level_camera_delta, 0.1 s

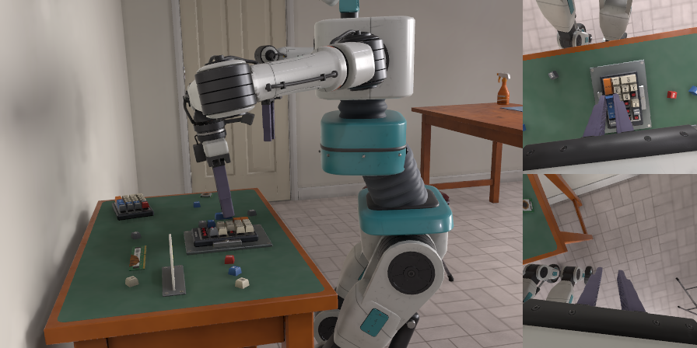R 16 269 1727, 0 100 0, 24 0 97, 33. L -88 341 1149, 14 99 3, 18 0 -98, 16. Base. Camera 1181, -1 22 98, 100 4 0

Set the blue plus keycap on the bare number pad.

R500500500 L499500500499500500498 B500500500
